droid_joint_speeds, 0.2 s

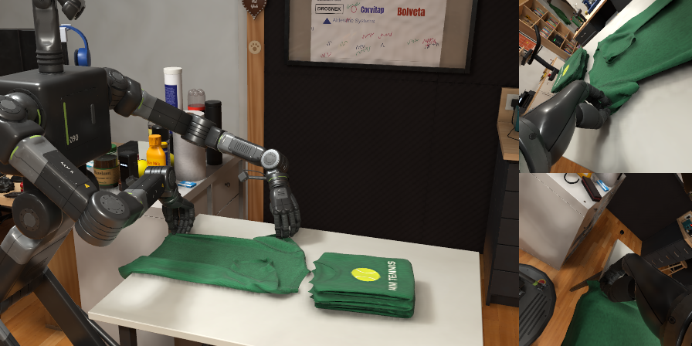R joints 55 7 -93 103 49 -57 9, 246 157 816, 0 -5 -100, 1 100 -5, 0, tips 16 49 121, 19 58 126, 4 53 124, -12 50 122, -28 52 110. L joints 48 42 -56 69 95 -50 -63, 555 235 816, 15 -6 -99, -41 90 -12, 0, tips 16 -50 120, 25 -56 126, 5 -50 123, -13 -49 121, -28 -52 109. Torso joints 336. Base. Camera 985 -1253 1531, -30 90 -32, 95 32 0

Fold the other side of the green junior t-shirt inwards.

[0.00, 0.04, 0.02, 0.06, 0.00, 0.02, 0.00, 1.00, -0.001, 0.005, -0.002, 0.000, 0.000, 0.000, 0.000, 0.000, 0.000, 0.000, 0.000, 0.000, 0.005, -0.005, 0.000, 0.06, 0.04, -0.03, 0.12, -0.09, -0.03, 0.14, 1.00, 0.000, 0.000, 0.000, 0.001, 0.005, 0.000, 0.000, 0.000, 0.000, 0.000, 0.007, 0.000, 0.000, 0.005, 0.000, 0.000, 0.000, 0.000, 0.00]
